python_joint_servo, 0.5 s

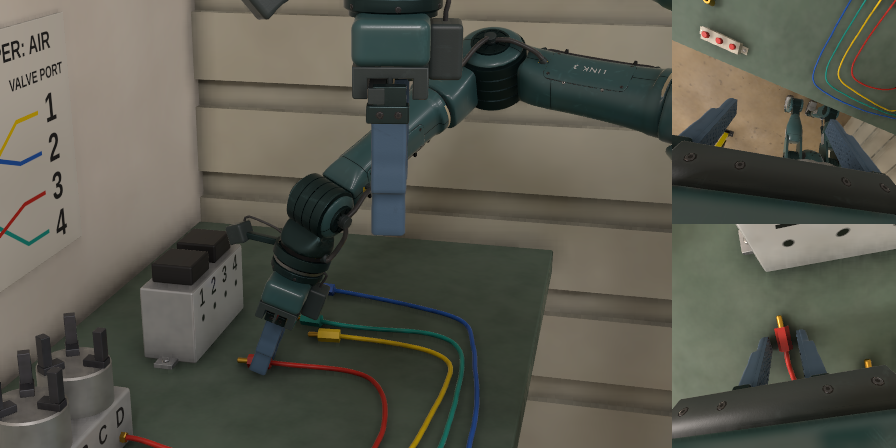R joints 100 29 -123 80 -95 53 -118, 602 -188 16, 34 -3 -94, -10 -99 -1, 32. L joints -29 138 50 82 130 -103 29, 439 297 381, 0 0 -100, 0 -100 0, 110. Torso joints 348. Base. Camera 422 1001 596, 7 -94 -32, -100 -7 -1
right.servo_j([1.739, 0.501, -2.149, 1.402, -1.658, 0.917, -2.060])
right.gripper.move(0.032)
left.servo_j([-0.505, 2.415, 0.873, 1.427, 2.272, -1.800, 0.505])
left.gripper.move(0.110)
torso.move(0.348)
base.move(0.000, 0.000, 0.000)

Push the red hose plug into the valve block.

right.gripper.move(0.000)
